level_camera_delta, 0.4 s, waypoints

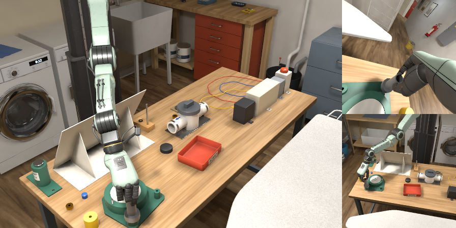R -145 841 832, 0 100 0, 41 0 -91, 12, tips 19 33 148, 21 77 150, 9 52 84, -13 49 75. Base. Camera 1819, -1 53 85, 100 1 0

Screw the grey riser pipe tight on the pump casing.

R500500500500508500488t503529490i505471489m500500495r500501496 B500500500
